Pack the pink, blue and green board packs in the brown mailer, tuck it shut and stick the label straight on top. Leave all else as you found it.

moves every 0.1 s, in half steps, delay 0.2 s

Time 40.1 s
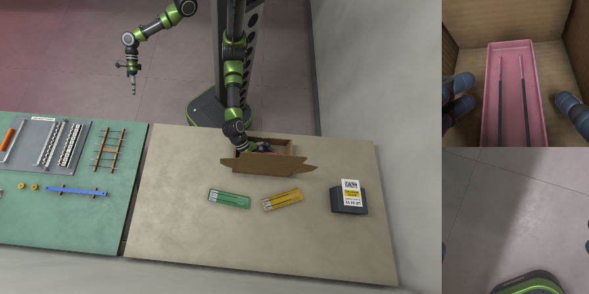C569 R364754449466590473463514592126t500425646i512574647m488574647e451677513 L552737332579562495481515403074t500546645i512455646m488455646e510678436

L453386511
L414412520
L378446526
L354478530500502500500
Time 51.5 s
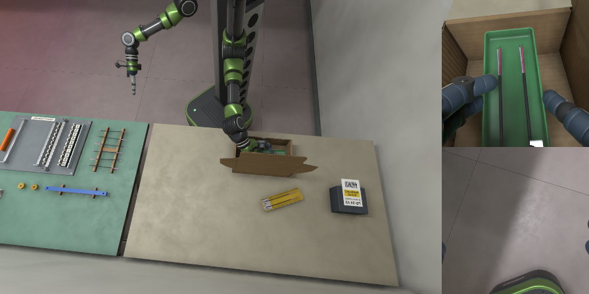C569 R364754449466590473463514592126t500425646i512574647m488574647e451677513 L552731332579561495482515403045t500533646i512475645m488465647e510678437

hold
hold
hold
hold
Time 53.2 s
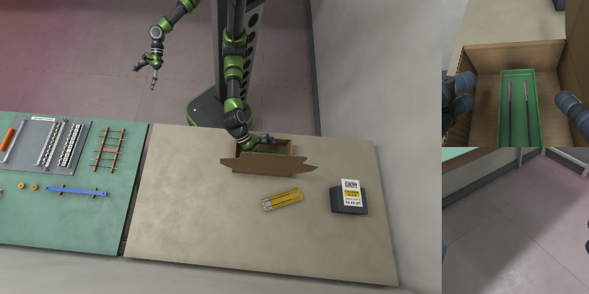C569 R390735443436558449431486571126t500425646i512574647m488574647e471667538 L553716334581559497487513402073t500546646i512456647m488455647e511677439

L549514525480466476500
L545488510478474484500
L544446502475480492500
L548398495465482495500
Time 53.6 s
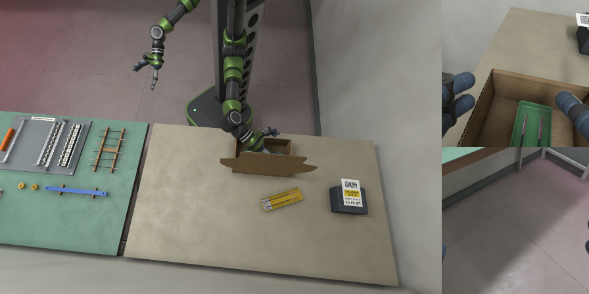C569 R390735443436557449431486571126t500425646i512574647m488574647e471667539 L561713340588545512514499401074t500546646i512455646m488455647e511678437

L551364489459484496500
L551346483453490492500
L544338478450500485500
L533338469451512475500
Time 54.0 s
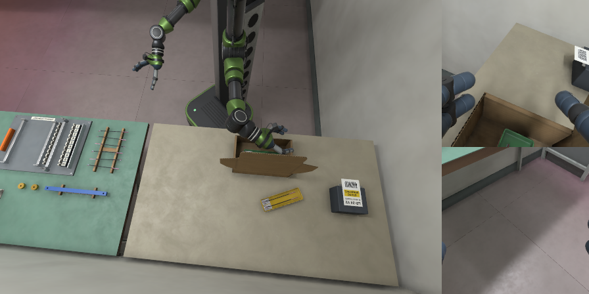C569 R390735443436557449431486571126t500425646i512574647m488574647e471667539 L568700340588545512523482404074t500546646i512455646m488455647e510678436

L518342456453524466500
L494356442460536460500
L469372429466546457500
L442396415476554458500
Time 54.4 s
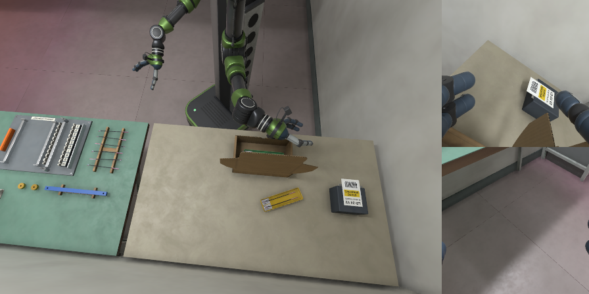C569 R390735443436557449431486571126t500425646i512574647m488574647e471667539 L574673334593537497516454413074t500546646i512455646m488455647e509678435

L423418407486560459500
L405438407494562460500
L395452410500564460500
L386464417504566461500
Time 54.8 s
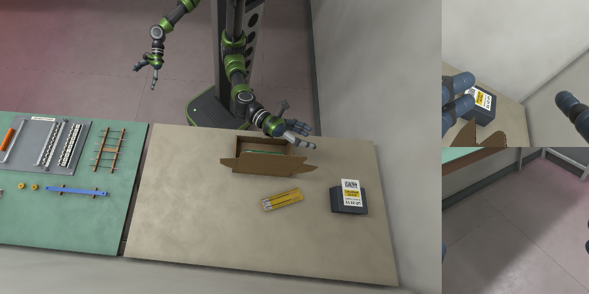C569 R390735443436557449431486571126t500425646i512574647m488574647e471667539 L565651318592510463475441423074t500546646i512455646m488455647e509678436

L378474423511566463500
L371484434517566464500
L366494443521564466500
L363510455527562467500
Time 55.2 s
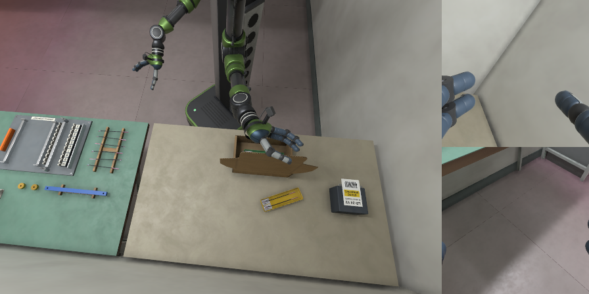C569 R390735443436557449431486571126t500425646i512574647m488574647e471667539 L546645304574493433438452437074t500546646i512455646m488455647e510678436

L362526467533560467500
L364544481539556466500
L365556493543554466500
L369566500547550465500
